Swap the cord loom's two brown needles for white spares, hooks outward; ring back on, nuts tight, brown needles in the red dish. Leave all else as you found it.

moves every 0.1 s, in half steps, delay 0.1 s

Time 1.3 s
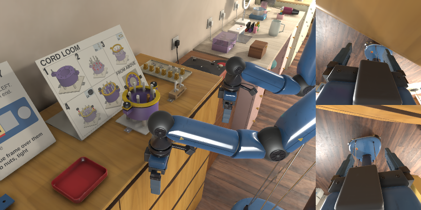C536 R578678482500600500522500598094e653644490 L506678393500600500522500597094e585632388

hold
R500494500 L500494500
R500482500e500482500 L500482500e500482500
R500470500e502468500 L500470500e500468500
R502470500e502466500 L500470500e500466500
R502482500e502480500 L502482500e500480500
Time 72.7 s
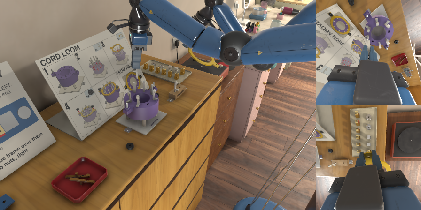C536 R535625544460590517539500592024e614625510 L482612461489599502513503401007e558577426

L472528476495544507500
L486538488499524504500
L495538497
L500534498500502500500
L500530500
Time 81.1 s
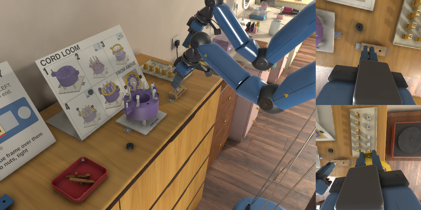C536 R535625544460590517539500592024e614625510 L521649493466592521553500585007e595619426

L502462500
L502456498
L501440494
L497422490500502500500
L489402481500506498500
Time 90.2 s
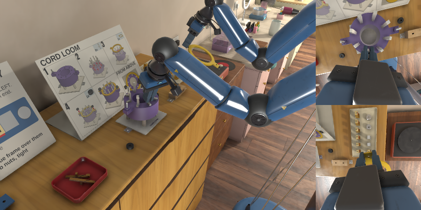C536 R535625544460590517539500592024e614625510 L495635445477592531582501558007e577615405

L503508493
L501508492
L499508492
L497508494
hold
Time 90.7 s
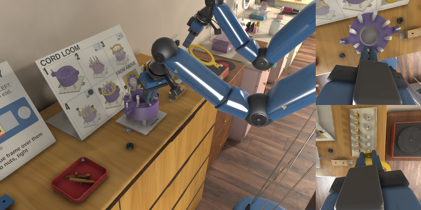C536 R536625544460590517539500592024e614625510 L495635445478592532582500557007e576615405

L495508493
L495508497
L496508499
hold
L496508501
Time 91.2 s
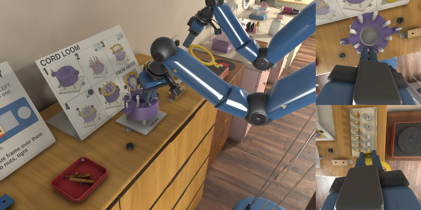C536 R536625544459590517539500592024e614625510 L495635445479593531582500557007e576614405

L498508502
L499508504
L499508506
L501508506
L505508505
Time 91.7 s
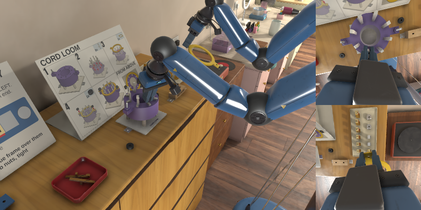C536 R535625543459590517539500592024e614625510 L495635446478593530582500558007e576614405

hold
L507508507
L507508505
L509508503
L510508502
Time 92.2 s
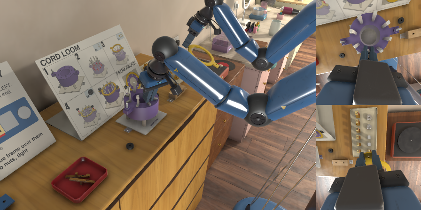C536 R535625543460590517539500592024e614625510 L495635446477593530582501558007e576615406

L513508504
L512508502
L514508498
L512508498
L508508499499500494500
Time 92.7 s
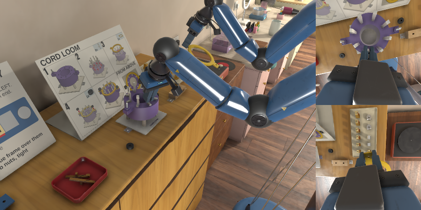C536 R535625544460590517539500592024e614625510 L495635445476592531582502558007e577616405

L504508499
L502506498499498494500
L500508498
L498508500
L498508500498500498500
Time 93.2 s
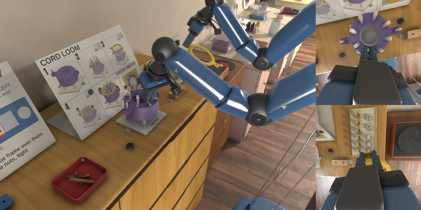C536 R536625544460590517539500592024e614625510 L495635445478592531581500559007e576615405

hold
hold
L497508496
hold
L495508497
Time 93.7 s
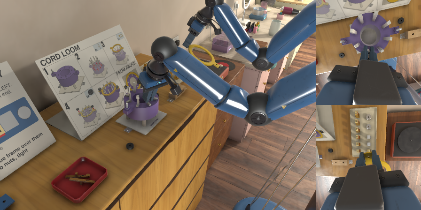C536 R536625544459590517539500592024e614625510 L495635445478593531581500559007e576615405

L495508495
hold
L491508493
hold
L489508494
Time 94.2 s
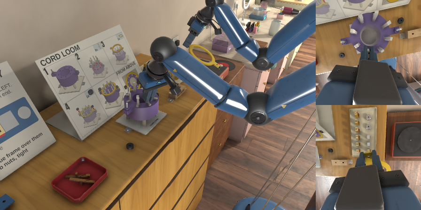C536 R536625544459590517539500592024e614625510 L495635445479593531581499558007e575614405

L487508492
L483508492
L483510494
L487508496498498502500
L491506497500500502500
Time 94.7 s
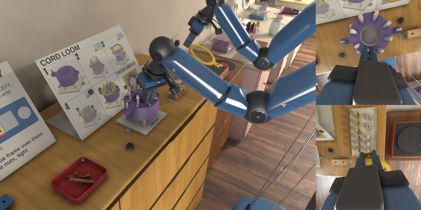C536 R536624544459590517539500592024e614625510 L494635445480593531581498558007e575613405

L496504499
L500502500498502502500
L502502500
L502504502
L504506501
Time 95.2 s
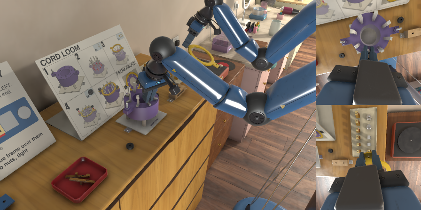C536 R535625544460590517539500592024e614625510 L494635445479593531582499557007e575614405

hold
L503506508
L502508514
L504508514502502498500
hold
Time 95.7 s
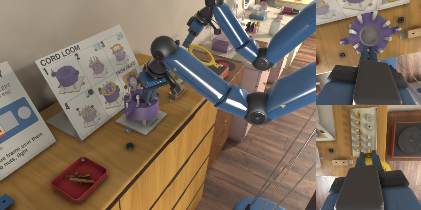C536 R535625543460590517539500592024e614625510 L495635446478593529582501558007e576614406

L506508513
L509508517
L509508519
L509506517
L508508513504500497500
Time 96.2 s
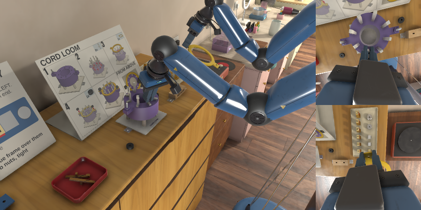C536 R535625543460590517539500592024e614625510 L495635446478593529582501558007e576614406

L505508509
L503508506503498495500
L503506504
L500508502
L500508500502500498500
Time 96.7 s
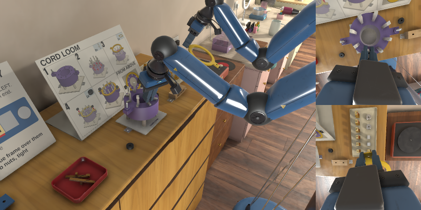C536 R536625544460590517539500592024e614625510 L495635446478593530581500559007e576614406

L500508500
L500508498
hold
hold
L502508500
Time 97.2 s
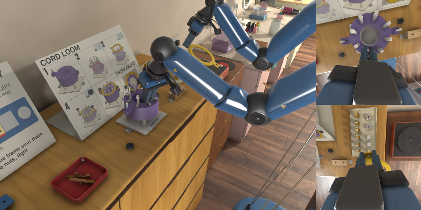C536 R536625544460590517539500592024e614625510 L495635446478593531581499559007e576614405

L504508497
hold
L506508497
L508508497
L507508495
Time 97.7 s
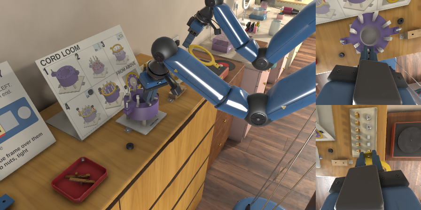C536 R535625544460590517539500592024e614625510 L495635445478592531581500559007e576615405

L507508493
L509508493
L511508490
L510508486
hold
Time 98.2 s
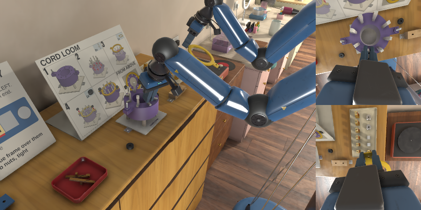C536 R535625544460590517539500592024e614625510 L495635445477592531581500559007e577616405

L507508491
L503508493
L501508496
L500508498
L498508500
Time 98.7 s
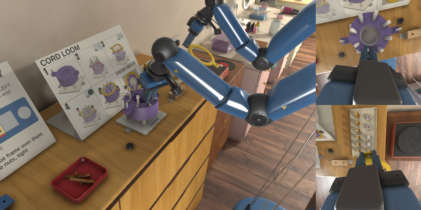C536 R535625544460590517539500592024e614625510 L495635445478592531581500559007e576615405

L498508500
L496508501
L498508502500502500500
L498508500
hold
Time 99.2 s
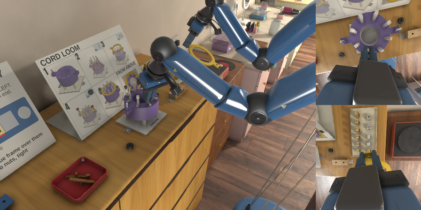C536 R536625543459590517539500592024e614625510 L495635445479593531581499558007e576614405

L496508499
L495508497
hold
L495508497
L493508495
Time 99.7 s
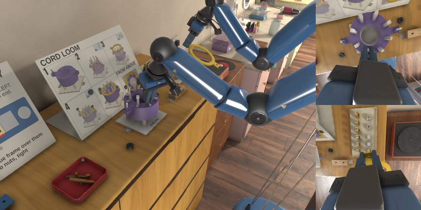C536 R536625544459590517539500592024e614625510 L495635445479593531581499558007e575614405

L491508493
hold
L489508492
L484508490
hold
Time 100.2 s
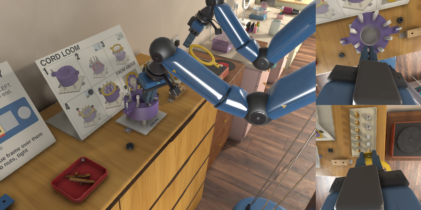C536 R536625544459590517539500592024e614625510 L495635445480593532582498558007e575614405

hold
L487510494496500503500
L491508495
L493508497498502502500
L497508496
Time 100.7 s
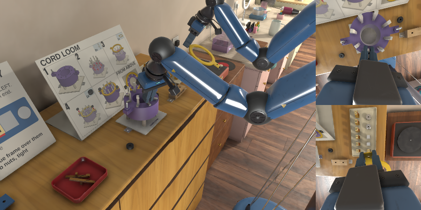C536 R536625544459590517539500592024e614625510 L495635445481593532582498557007e575614405

L500508498
L502508500498500502500
L502508500498502500500
L502508500
hold
